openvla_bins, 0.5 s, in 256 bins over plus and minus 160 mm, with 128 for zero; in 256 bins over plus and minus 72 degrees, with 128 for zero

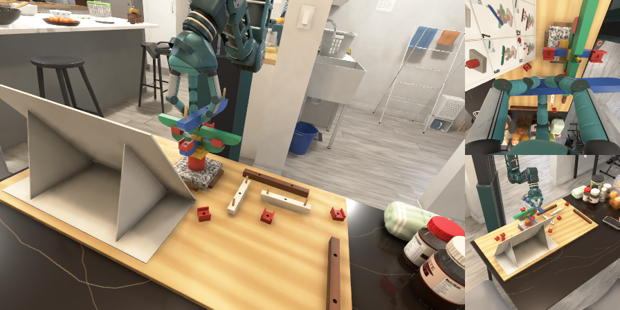R -85 -91 507, -7 85 52, 75 -30 59, 16, tips 0 -14 149, 12 7 149, -19 11 152. Base. Camera 444, 12 -84 -54

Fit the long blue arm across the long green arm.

111 124 156 128 132 130 3 128 128 128 128 128 128 128 128 128 128 128 128
